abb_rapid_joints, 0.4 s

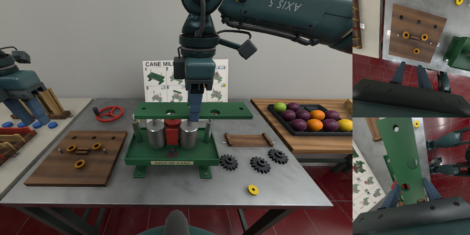R joints 116 22 -87 97 -64 99 -11, 391 -39 249, 0 0 -100, -100 1 0, 59. L joints 131 71 -110 106 108 -105 35, 391 364 211, -1 0 -100, -1 -100 0, 32. Torso joints 292. Base. Head 0 38. Camera 116 0 433, 79 0 -61, 0 -100 0
T_ROB_R: MoveAbsJ [116.4,21.5,-86.6,97.2,-63.8,99.5,-11.1], vmax, fine, tool0;
T_ROB_R: g_MoveTo 58.7;
T_ROB_L: MoveAbsJ [130.6,70.9,-109.9,106.2,108.0,-104.5,35.0], vmax, fine, tool0;
T_ROB_L: g_MoveTo 31.6;
Set_torso [291.9];
Set_base [0.0,0.0,0.0];
Set_head [0.1,37.8];

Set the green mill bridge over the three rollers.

T_ROB_R: MoveAbsJ [116.6,19.7,-86.2,97.0,-63.4,98.9,-9.4], vmax, fine, tool0;
T_ROB_R: g_MoveTo 48.8;
T_ROB_L: MoveAbsJ [130.6,70.9,-109.9,106.3,108.0,-104.5,35.0], vmax, fine, tool0;
Set_head [0.0,37.8];
